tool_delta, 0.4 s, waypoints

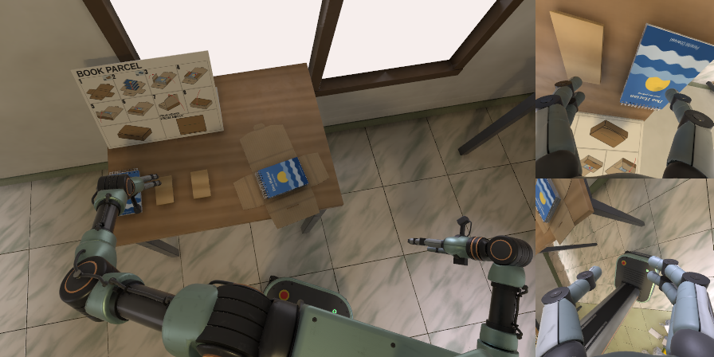R 474 1007 137, -45 87 20, 88 47 -7, 65, tips 0 -41 146, 12 40 147, -12 40 147. L -415 1088 332, -11 95 30, -93 1 -37, 116, tips 0 67 146, 12 -66 147, -12 -66 147. Base. Camera 1151, 1 95 32, 100 -2 0

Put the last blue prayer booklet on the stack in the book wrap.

R500500500500500500501t500500500i500500500m500500500 L486557507507500522499t500500500i500500500m500500500 B500500500
